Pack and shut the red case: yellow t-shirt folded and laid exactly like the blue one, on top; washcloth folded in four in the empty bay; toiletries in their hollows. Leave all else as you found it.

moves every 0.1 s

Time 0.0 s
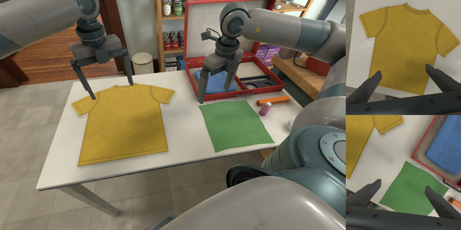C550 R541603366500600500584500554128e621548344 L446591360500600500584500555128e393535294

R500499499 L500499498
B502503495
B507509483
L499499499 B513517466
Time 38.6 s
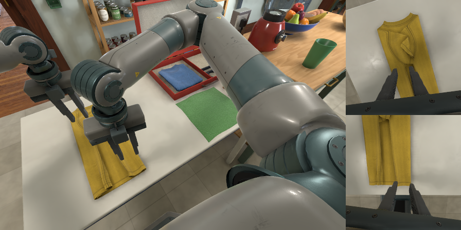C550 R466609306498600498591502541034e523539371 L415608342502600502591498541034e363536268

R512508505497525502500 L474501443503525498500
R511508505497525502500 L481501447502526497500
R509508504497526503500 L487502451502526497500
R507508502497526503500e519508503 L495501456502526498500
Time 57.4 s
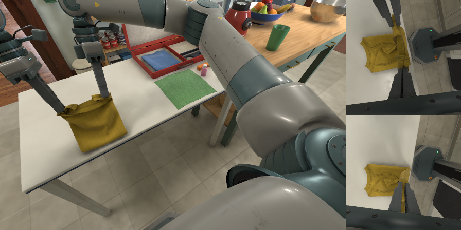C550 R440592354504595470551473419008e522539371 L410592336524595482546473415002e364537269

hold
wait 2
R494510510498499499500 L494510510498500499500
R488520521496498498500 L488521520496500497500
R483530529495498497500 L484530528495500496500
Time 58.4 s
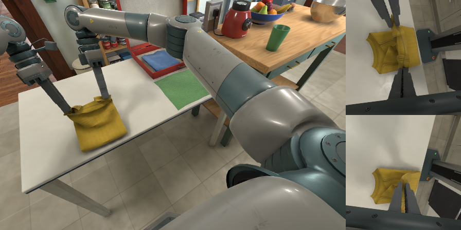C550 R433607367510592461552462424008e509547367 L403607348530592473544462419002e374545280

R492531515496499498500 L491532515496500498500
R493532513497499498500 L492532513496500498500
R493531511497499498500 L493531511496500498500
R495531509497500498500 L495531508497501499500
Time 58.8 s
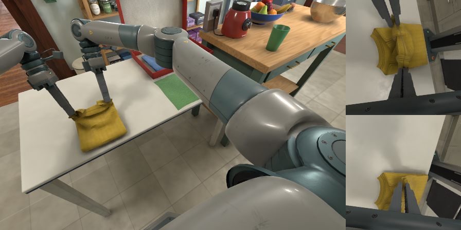C550 R430616371513590458552458426008e500553363 L400616352532590469543458420002e382552287

R496530507498500498500 L496530506497501499500
R497530505498500498495 L498530504497501499500
R499529503498499498500 L499529503
R500521501 L500521501499500499500
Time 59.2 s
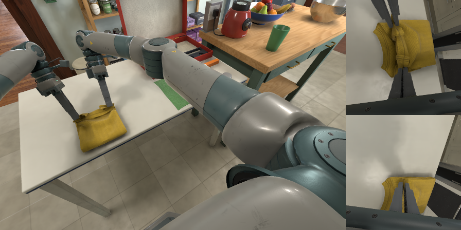C550 R429627373515588454551454428006e491559358 L399627355534588466541454422002e393558294

hold
hold
L502500496
hold
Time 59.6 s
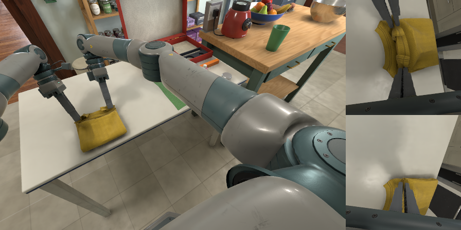C550 R429629373516588455551454428006e489560356 L399629356534588466541454422002e396560296

hold
hold
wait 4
R502499497
hold
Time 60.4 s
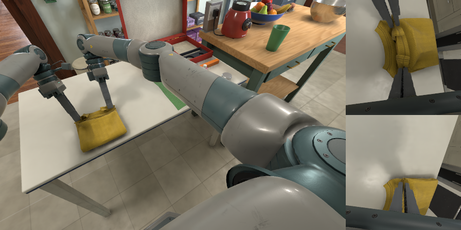C550 R429629373516588455551454428006e489560356 L399629356534588466541454422002e396560295

hold
hold
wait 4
R501497499501500501510 L501497497500500501512
R500495500502501502518 L500496498502500502522
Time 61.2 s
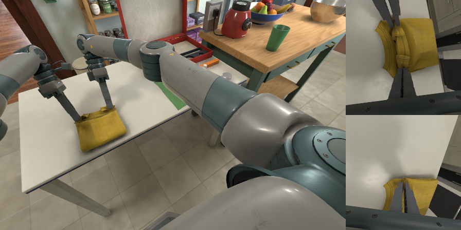C550 R429629373515588455551454428008e490560357 L399629356534588466541454422002e396560295

R499494502506501504500 L499494500505499504500
R498493503509502506500 L497494502509499506524
R496495506512502507500 L495494505513498507500e461489475
R494496509514502509500 L494496508515498508500e465488477
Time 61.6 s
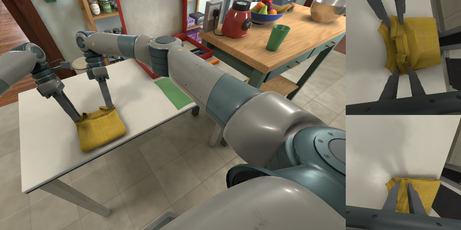C550 R428627375510592462552463423024e497558361 L398628357529592473544462419026e386557290

R491498513515502510500 L492497512516498509500
R490498516515502510503 L491499516516497509500
R488498518514502509500 L489498518515498508500
R488497519513502508500 L488496519513498507500
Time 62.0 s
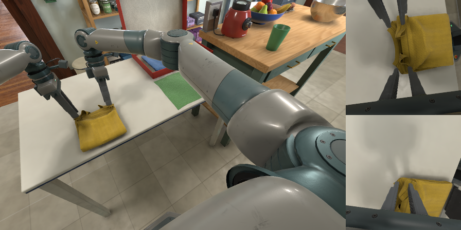C550 R425626380500597477553481418027e505556365 L395627362520598490549481415026e377553283

R488492518511502507500 L488491518511498506500
R489485516509502507500 L489485516510498506500
R493471511509501506500 L493472511509499505500
R498458504508501505500 L498459504508499505500
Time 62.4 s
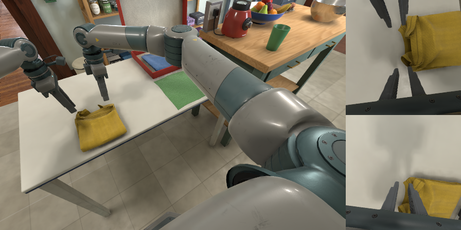C550 R421623385493599488553494415027e508552366 L391623367513599501552494415026e375550281

R507451491506501504500 L506451491e487470486
R513452480 L513452480
R514466481 L513465480501500501500
R509480487 L509480486
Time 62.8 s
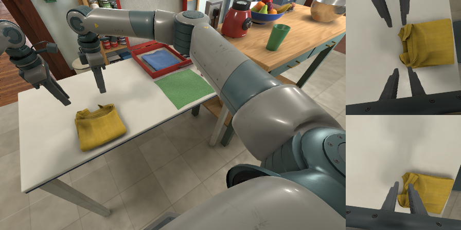C550 R423608382489599494552501415027e515544369 L394609364510599506552500415026e369541276

L504492494500500500500
hold
hold
hold
